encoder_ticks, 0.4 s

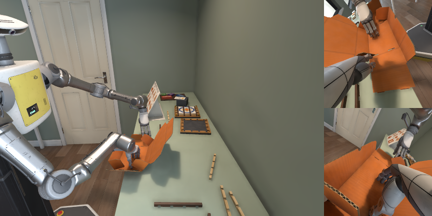R joints 30 13 -52 91 45 -61 -22, 528 77 798, 1 1 -100, 19 98 1, 79, tips 11 3 134, 25 99 136, 6 98 135, -11 100 131. L joints 31 52 -40 89 72 -72 -51, 591 384 839, -4 33 -94, -18 93 33, 39, tips 31 -105 101, 30 -156 103, 5 -165 110, -19 -156 106. Torso joints 835. Base. Camera 651 -824 1524, 7 92 -39, 100 -9 -2
2386,2197,1453,3082,2555,1352,1799,79,11,3,134,25,99,136,6,98,135,-11,100,131,2399,2641,1588,3062,2873,1229,1469,39,31,-105,101,30,-156,103,5,-165,110,-19,-156,106,835,0,0,2048

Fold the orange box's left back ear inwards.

2388,2192,1449,3059,2557,1355,1795,84,11,5,134,25,100,136,4,110,136,-11,101,131,2360,2646,1569,3200,2820,1215,1595,40,30,-106,100,30,-155,103,5,-165,110,-19,-156,106,835,0,0,2048
